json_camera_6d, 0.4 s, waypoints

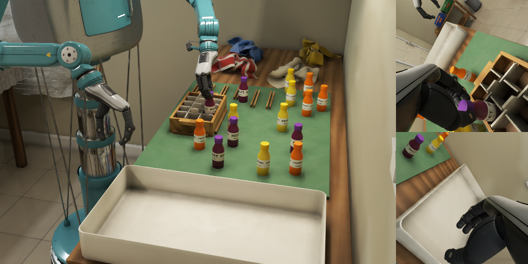R -213 13 1198, -8 97 22, 96 13 -26, 42, tips 15 18 124, 21 75 126, 4 75 126. L 37 -131 1617, 24 89 38, 29 -44 85, 18, tips 15 -29 124, 22 -62 126, 4 -62 125. Base. Camera 1560, 0 -89 -46
{"right": {"position": [-0.213, 0.013, 1.198], "rotation": [0.278, -0.192, 0.941, 0.957, 0.134, -0.256], "gripper": 0.042, "thumb": [0.015, 0.018, 0.124], "index": [0.021, 0.075, 0.126], "middle": [0.004, 0.075, 0.126]}, "left": {"position": [0.037, -0.131, 1.617], "rotation": [-0.927, 0.094, 0.363, 0.289, -0.438, 0.851], "gripper": 0.018, "thumb": [0.015, -0.029, 0.124], "index": [0.022, -0.062, 0.126], "middle": [0.004, -0.062, 0.125]}, "base": [0.000, 0.000, 0.000]}

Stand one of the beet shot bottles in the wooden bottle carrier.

{"right": {"position": [-0.213, 0.013, 1.198], "rotation": [0.281, -0.192, 0.940, 0.957, 0.135, -0.258], "gripper": 0.042, "thumb": [0.015, 0.018, 0.124], "index": [0.021, 0.075, 0.126], "middle": [0.004, 0.076, 0.126]}, "left": {"position": [0.037, -0.112, 1.627], "rotation": [-0.927, 0.096, 0.363, 0.288, -0.438, 0.852], "gripper": 0.003, "thumb": [0.016, -0.043, 0.120], "index": [0.021, -0.051, 0.122], "middle": [0.005, -0.058, 0.124]}, "base": [-0.001, 0.000, 0.000]}
